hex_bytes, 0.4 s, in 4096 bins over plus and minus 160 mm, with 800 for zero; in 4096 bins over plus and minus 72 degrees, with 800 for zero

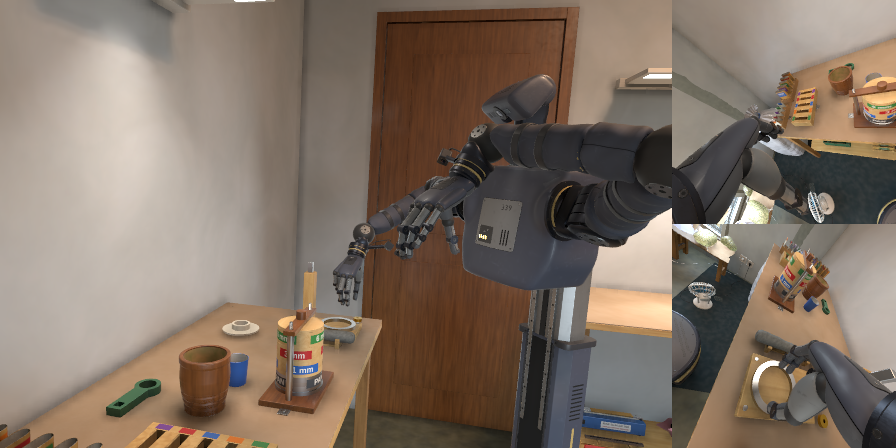R 64 420 1471, 0 100 1, -49 1 -87, 52, tips 15 13 124, 24 80 125, 6 80 125, -10 41 66, -21 39 60. L 174 145 852, 0 100 0, 91 0 42, 96, tips 15 12 123, 21 -106 124, 4 -106 125, -13 -107 122, -28 -104 102. Base. Camera 528, 1 12 99, 100 -4 0

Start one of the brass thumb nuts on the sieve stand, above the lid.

7474239687F17FD67C75F8008008008008008008008008008008008008008008008048007FF800800800000800800800800800800800800800800800800800800800800800800
